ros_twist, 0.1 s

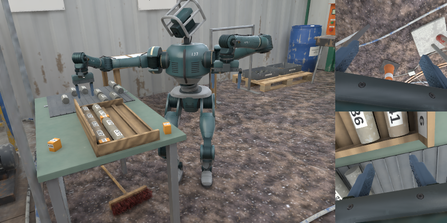R 456 -523 96, 0 0 -100, 63 -77 0, 64. L 478 251 164, 0 0 -100, 0 100 0, 110. Base. Camera 1686 241 507, -91 -22 -37, -21 98 -5

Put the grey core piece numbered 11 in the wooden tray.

right_twist: {linear: {x: -0.105, y: -0.197, z: 0.001}, angular: {x: 0.00, y: 0.00, z: 0.00}}
right_gripper: {position: 0.064}
left_twist: {linear: {x: 0.000, y: 0.000, z: 0.000}, angular: {x: 0.00, y: 0.00, z: 0.00}}
left_gripper: {position: 0.110}
cmd_vel: {linear: {x: 0.000, y: 0.000}, angular: {z: 0.00}}
